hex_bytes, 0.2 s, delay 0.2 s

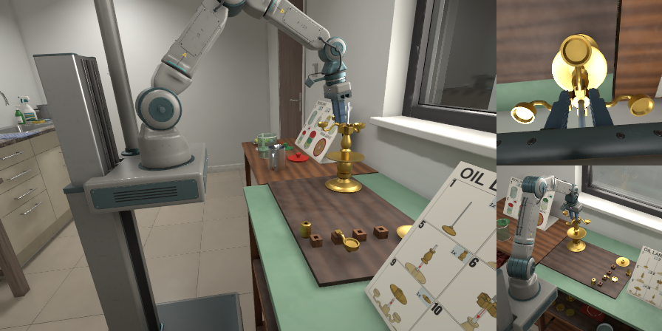R 309 153 893, 18 98 2, -11 0 99, 26. Base. Camera 422, -2 32 95, 100 6 0

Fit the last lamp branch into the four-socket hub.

8CA59482B83D8A4A0FBB6800800800
